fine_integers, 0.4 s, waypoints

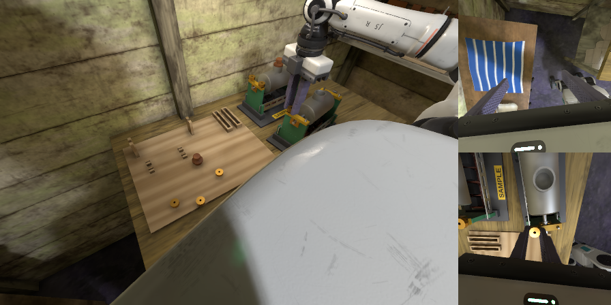R 323 -543 163, 0 0 -100, -94 35 0, 25. L 466 398 295, 0 0 -100, 0 -100 0, 128. Base. Head -46 50. Camera 123 -56 528, 45 -46 -77, -72 -70 0
32282,-54304,16299,17862,-25817,-50,2456,46574,39764,29466,-31412,-14,-3,12800,0,0,0,-8020,8742

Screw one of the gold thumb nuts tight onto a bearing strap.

32303,-54303,16397,6212,-30754,-51,2111,46613,39751,29523,-31412,-11,-10,12800,-5,-2,-4,-8017,8740
